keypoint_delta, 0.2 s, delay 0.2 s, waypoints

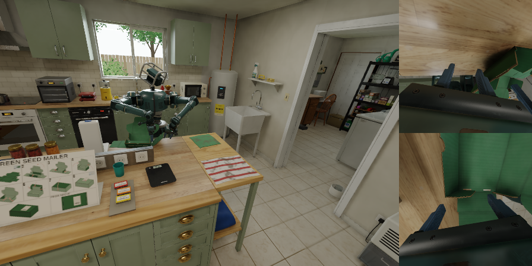R -387 672 1322, -2 100 8, -40 -8 91, 99. L -257 705 1405, -40 89 24, -87 -28 -41, 50. Base. Camera 770, 3 42 91, 100 -6 0

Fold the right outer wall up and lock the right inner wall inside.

R386495522518491508545508480 L498501500496499498504501502 B500500500
